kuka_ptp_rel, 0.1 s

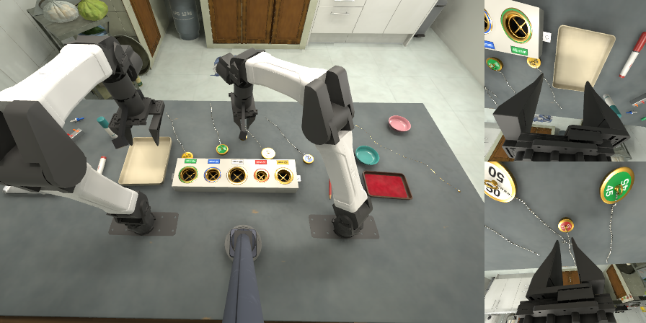R joints 42 40 63 67 97 33, 392 2 59, 21 2 -98, -15 99 -1, 23. L joints 1 -6 105 81 90 1, 259 295 143, 0 0 -100, 0 100 0, 75. Camera -92 1 629, 51 1 -86, 2 -100 0

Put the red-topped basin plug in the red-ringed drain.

R: PTP_REL {A1 0.03, A2 -0.02, A3 0.30, A4 -0.39, A5 0.00, A6 0.03}
R: GRIP(23.1)
